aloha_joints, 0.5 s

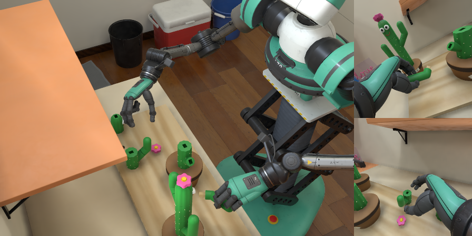R joints 37 30 -25 104 49 -55 36, 591 -67 162, 13 63 -76, 97 8 24, 60, tips 15 9 125, 24 85 126, 7 84 126, -9 40 66, -21 39 60. L joints 62 94 -73 131 22 -31 82, 492 291 136, 38 -19 -91, -92 -3 -38, 19, tips 16 -31 124, 20 -65 125, 2 -65 127, -10 -40 66, -21 -39 59. Torso joints 241. Base. Camera 883 805 1152, -30 -61 -73, -90 43 0
[1.079, 1.644, -1.269, 2.289, 0.387, -0.541, 1.423, 0.20, 0.016, -0.031, 0.124, 0.020, -0.065, 0.125, 0.002, -0.065, 0.127, -0.010, -0.040, 0.066, -0.021, -0.039, 0.059, 0.653, 0.517, -0.432, 1.824, 0.858, -0.962, 0.629, 0.62, 0.015, 0.009, 0.125, 0.024, 0.085, 0.126, 0.007, 0.084, 0.126, -0.009, 0.040, 0.066, -0.021, 0.039, 0.060, 0.241, 0.000, 0.000, 0.000]

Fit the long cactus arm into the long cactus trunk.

[1.082, 1.627, -1.147, 2.309, 0.536, -0.433, 0.804, 0.05, 0.016, -0.048, 0.119, 0.020, -0.058, 0.123, 0.003, -0.055, 0.124, -0.010, -0.040, 0.066, -0.022, -0.039, 0.059, 0.653, 0.517, -0.432, 1.824, 0.858, -0.962, 0.629, 0.63, 0.015, 0.009, 0.125, 0.023, 0.085, 0.125, 0.006, 0.085, 0.126, -0.009, 0.040, 0.066, -0.021, 0.039, 0.059, 0.241, 0.000, 0.000, 0.000]
